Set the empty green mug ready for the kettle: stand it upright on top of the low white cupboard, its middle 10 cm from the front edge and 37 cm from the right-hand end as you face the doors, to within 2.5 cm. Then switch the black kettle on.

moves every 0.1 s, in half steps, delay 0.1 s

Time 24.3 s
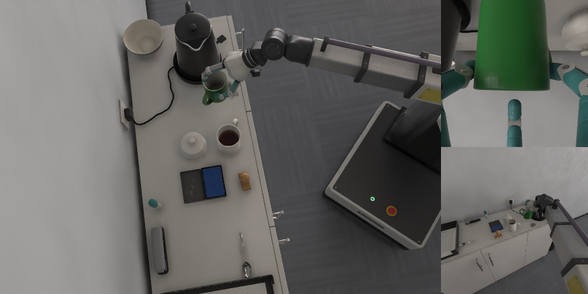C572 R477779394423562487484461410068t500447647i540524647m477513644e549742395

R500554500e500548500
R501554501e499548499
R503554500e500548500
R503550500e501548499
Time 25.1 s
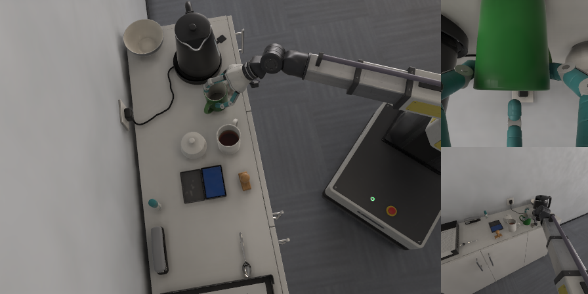C572 R477796394421560487485460410068t500447647i540524647m478513644e549758395

hold
hold
Rt499513499i487487497
Rt500505500i496494499
Rt500499500i501500500
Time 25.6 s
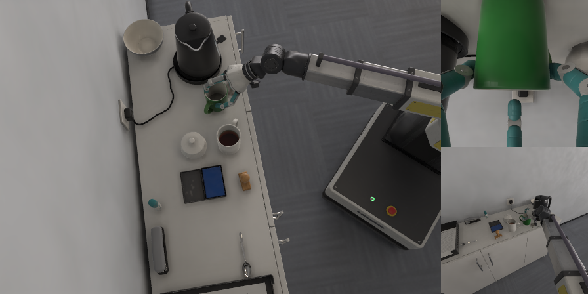C572 R477796394422561487485460410069t500447647i541525647m477513644e549758395

Rm499500500
R500502500t500499500m499501500
Rt500499500i500499500m498501500
Rt500497500i502501500m497502500
R500500500t500493500i506502500m492505501
Rt500491500i510504500m485509503
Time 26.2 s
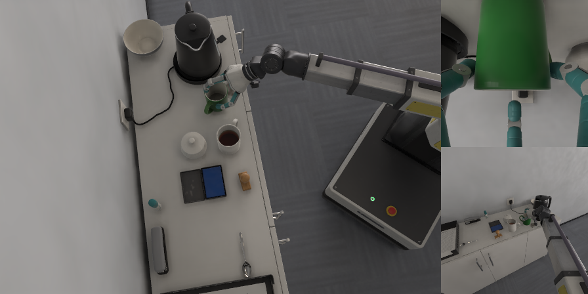C572 R477796394422561486485460410077t500442647i544527647m474515644e549758395

Rt500490500i510505500m479512503
Rt500490500i509505500m477513502
Rt500488500i509505500m479512501
Rt500490500i509505500m483510500
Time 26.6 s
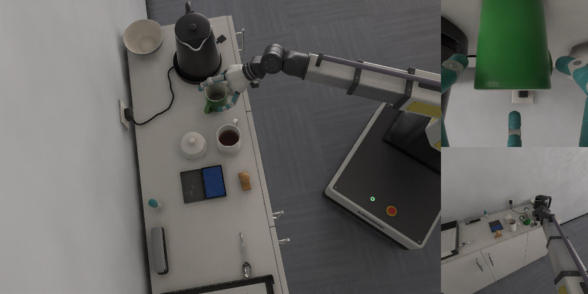C572 R477796394422561486485460410114t500428647i556532647m449530647e549758395

Rm489506499
hold
Rt500501500i501501499
Rt500502500
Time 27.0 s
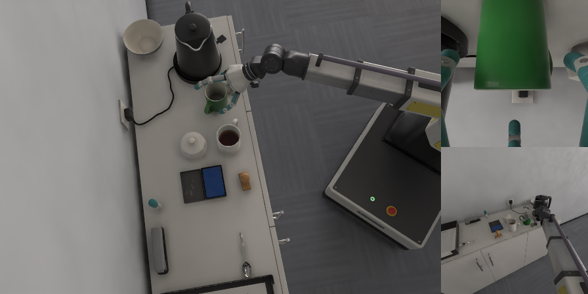C572 R477796394422561486485460410131t500423647i562536647m438536647e549758395

R514500503t500503500
R530500504t500503500
R552500509
R565500516t500502500
R574502539500508500500
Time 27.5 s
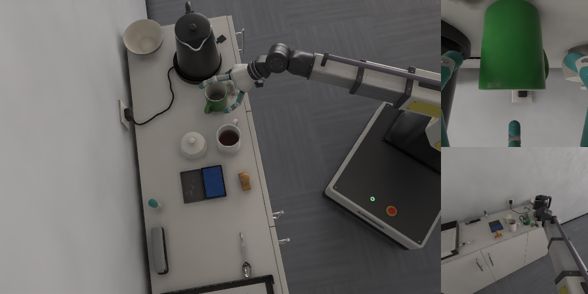C572 R484796395422561486485460410129t500427647i562536646m438536647e558758396

R570502563501516499500
R555504587501522499500
R537506600500528497500
R526506609500530497500
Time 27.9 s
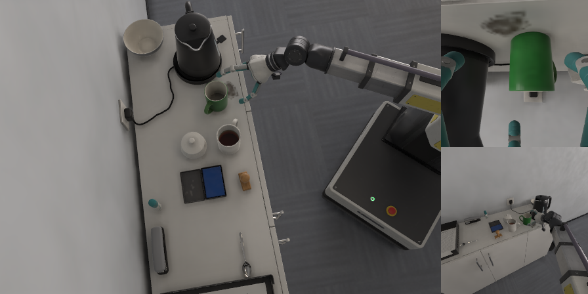C572 R497796409421561496474461412128t500428647i562536646m438536647e569758403

R523506609500532497500
R523506606500530497500
R520506600500530497500
R518504587500526497500
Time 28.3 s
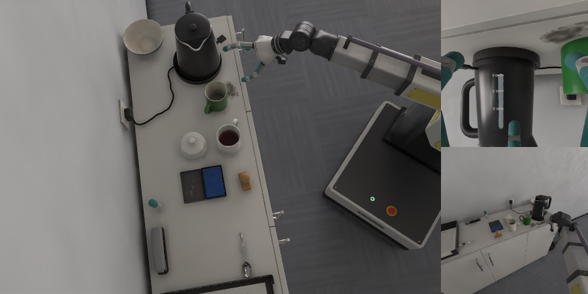C572 R501797431423563512455461420128t500428647i562536646m438536647e571758414

R515504571501520499500
R512502551501514499500
R508502535501510499500
R505500518
